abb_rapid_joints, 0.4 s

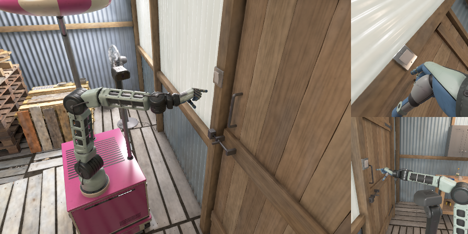R joints -38 2 14 90 -73 -23 76, 601 512 1300, 20 82 -53, 19 50 85, 61, tips 13 -11 103, 13 89 104, 5 37 62, -9 34 56, -18 32 50. Camera 1343 -26 1754, -75 40 -52, 47 88 0
MoveAbsJ [-37.9,2.2,14.2,90.1,-72.9,-23.1,76.1], vmax, fine, tool0;
g_MoveTo 60.7;
Set_thumb [12.7,-10.5,103.2];
Set_index [12.7,89.0,103.8];
Set_middle [5.3,36.6,62.4];
Set_ring [-8.6,34.0,55.6];
Set_little [-18.2,32.3,50.4];

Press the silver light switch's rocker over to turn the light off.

MoveAbsJ [-40.8,5.0,17.5,79.8,-77.4,-14.7,78.1], vmax, fine, tool0;
g_MoveTo 60.4;
Set_thumb [12.5,-10.3,103.3];
Set_index [12.4,89.3,104.0];
Set_middle [5.3,36.6,62.3];
Set_ring [-8.6,34.2,55.5];
Set_little [-18.0,32.3,50.3];
